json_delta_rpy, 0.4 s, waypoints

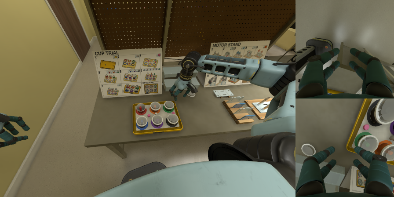R 438 -320 101, 0 1 -100, -13 99 1, 45, tips 19 -31 131, 19 30 131, -19 30 131, -19 -30 131. L 409 420 161, 0 0 -100, 98 17 0, 24, tips 19 20 131, 19 -20 131, -19 -20 131, -19 20 131. Base. Head -18 52. Camera 124 -23 568, 58 -19 -79, -31 -95 0

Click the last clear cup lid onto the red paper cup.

{"right": {"position": {"x": 47.9, "y": -152.5, "z": -32.2}, "rotation": {"roll": -0.6, "pitch": -0.3, "yaw": -17.6}, "grip": 0.41, "index": {"index_x": 0.0, "index_y": -0.1, "index_z": -0.2}, "middle": {"middle_x": 0.0, "middle_y": 0.6, "middle_z": 0.7}, "ring": {"ring_x": 0.0, "ring_y": 0.1, "ring_z": -0.2}}, "left": {"position": {"x": 0.2, "y": -0.3, "z": -0.1}, "middle": {"middle_x": 0.0, "middle_y": 0.3, "middle_z": -0.5}, "ring": {"ring_x": 0.0, "ring_y": 0.0, "ring_z": -0.3}}}
